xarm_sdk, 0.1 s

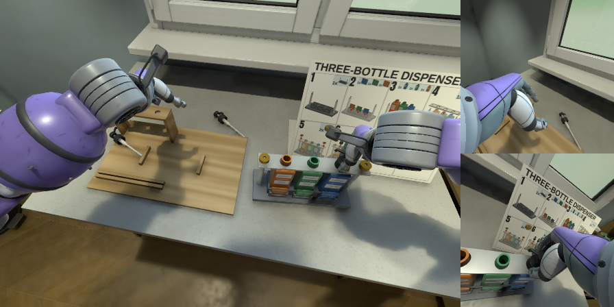R 435 -250 160, 0 1 -100, 88 -47 -1, 24, tips 16 27 125, 24 67 125, 6 66 125, -11 43 56. L 540 156 244, 44 -44 -78, -71 -70 0, 26, tips 15 -18 125, 15 -75 125, 6 -43 74, -10 -40 66. Base. Head 3 54. Camera 147 4 573, 58 3 -81, 5 -100 0
right.set_servo_cartesian([435.2, -250.4, 159.5, -179.5, -0.7, 62.2])
right.set_gripper_position(214)
right.move_thumb(15.6, 27.1, 124.7)
right.move_index(24.0, 66.7, 125.4)
right.move_middle(6.0, 66.0, 125.0)
right.move_ring(-10.7, 42.7, 55.9)
left.set_servo_cartesian([540.5, 156.4, 244.1, -179.8, -38.9, -45.4])
left.set_gripper_position(232)
left.move_thumb(15.1, -18.1, 124.7)
left.move_index(15.2, -75.3, 125.2)
left.move_middle(6.4, -43.3, 74.3)
left.move_ring(-9.8, -39.9, 66.0)
base.move(0.0, 0.0, 0.0)
head.move(2.9, 54.3)

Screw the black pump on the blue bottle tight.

right.set_servo_cartesian([436.3, -249.8, 159.8, -180.0, -0.2, 35.3])
right.set_gripper_position(86)
right.move_thumb(18.1, 43.5, 120.4)
right.move_index(22.6, 57.3, 123.0)
right.move_middle(5.7, 60.2, 122.4)
right.move_ring(-10.7, 42.7, 55.8)
left.set_servo_cartesian([540.7, 156.3, 244.1, -179.9, -38.9, -45.4])
left.set_gripper_position(236)
left.move_index(15.2, -74.6, 125.2)
left.move_middle(6.5, -43.3, 73.8)
left.move_ring(-9.8, -39.9, 66.1)
head.move(2.8, 54.2)
